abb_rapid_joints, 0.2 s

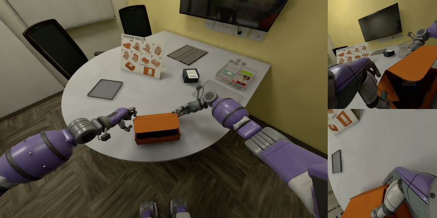R joints 53 31 -38 63 94 -65 55, 510 -104 839, -25 95 -18, 54 -1 -84, 51, tips 16 1 124, 15 92 126, 6 44 74, -10 40 66. L joints 39 57 -49 114 46 -24 30, 445 113 881, 11 -45 -89, -87 38 -30, 27, tips 16 -18 106, 16 -76 107, 7 -44 74, -10 -40 66. Torso joints 479. Base. Head -6 52. Camera 137 -8 1362, 61 -6 -79, -11 -99 0
T_ROB_R: MoveAbsJ [52.5,31.4,-38.1,63.2,93.9,-65.4,54.6], vmax, fine, tool0;
T_ROB_R: g_MoveTo 51.4;
T_ROB_R: Set_thumb [16.4,1.4,124.2];
T_ROB_R: Set_index [14.8,91.6,125.5];
T_ROB_R: Set_middle [5.9,43.9,74.2];
T_ROB_R: Set_ring [-10.1,40.2,66.3];
T_ROB_L: MoveAbsJ [39.0,56.7,-49.0,113.7,45.8,-23.8,30.2], vmax, fine, tool0;
T_ROB_L: g_MoveTo 26.6;
T_ROB_L: Set_thumb [16.4,-18.5,106.5];
T_ROB_L: Set_index [16.1,-76.2,107.5];
T_ROB_L: Set_middle [6.5,-44.0,74.3];
T_ROB_L: Set_ring [-9.9,-40.2,66.4];
Set_torso [479.1];
Set_base [0.0,0.0,0.0];
Set_head [-6.0,52.0];

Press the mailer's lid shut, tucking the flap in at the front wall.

T_ROB_R: MoveAbsJ [52.4,31.4,-38.1,63.2,94.0,-65.5,54.5], vmax, fine, tool0;
T_ROB_R: g_MoveTo 51.1;
T_ROB_R: Set_thumb [14.8,2.0,124.2];
T_ROB_R: Set_index [14.8,91.6,125.3];
T_ROB_R: Set_middle [5.9,43.9,74.1];
T_ROB_R: Set_ring [-10.1,40.4,66.7];
T_ROB_L: MoveAbsJ [39.2,57.6,-42.5,121.2,42.1,-38.9,41.4], vmax, fine, tool0;
T_ROB_L: g_MoveTo 23.2;
T_ROB_L: Set_thumb [16.5,-22.2,106.4];
T_ROB_L: Set_index [16.0,-76.4,107.4];
T_ROB_L: Set_middle [6.0,-43.7,74.6];
T_ROB_L: Set_ring [-9.9,-40.2,66.5];
Set_base [0.0,0.1,0.0];
Set_head [-6.0,51.9];
